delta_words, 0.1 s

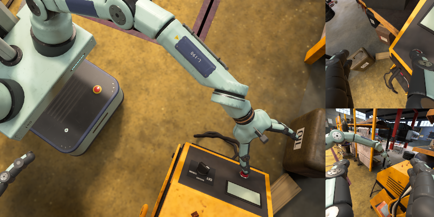R -290 707 -33, 90 7 44, 44 -8 -89, 152, tips 0 -92 177, 15 90 178, -15 90 178. L 327 941 88, 56 68 -48, -77 20 -61, 152, tips 0 90 177, 15 -91 178, -15 -91 178. Camera 1792, -1 97 24, 100 1 0

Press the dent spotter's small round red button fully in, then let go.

R right 0 L right 1 up 24 away 30 ccw 1 tipright 1t500507497
